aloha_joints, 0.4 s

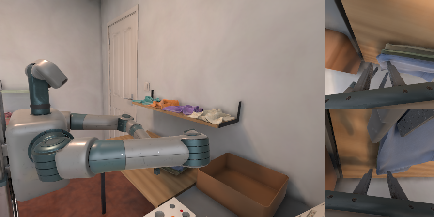R joints 97 40 -108 88 79 -38 49, 819 -186 74, 57 34 -75, -22 94 26, 46. L joints 86 -12 -100 86 30 -92 126, 686 -214 70, 84 0 -54, -21 92 -33, 44. Torso joints 514. Base. Camera 28 -792 564, 63 75 -19, 77 -64 4
[1.497, -0.206, -1.753, 1.500, 0.526, -1.598, 2.198, 0.34, 1.700, 0.691, -1.888, 1.532, 1.376, -0.658, 0.855, 0.36, 0.514, 0.000, 0.000, 0.000]

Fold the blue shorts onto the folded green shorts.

[1.529, -0.263, -1.737, 1.446, 0.567, -1.609, 2.176, 0.36, 1.728, 0.741, -1.877, 1.558, 1.414, -0.682, 0.803, 0.36, 0.515, 0.000, 0.000, 0.000]
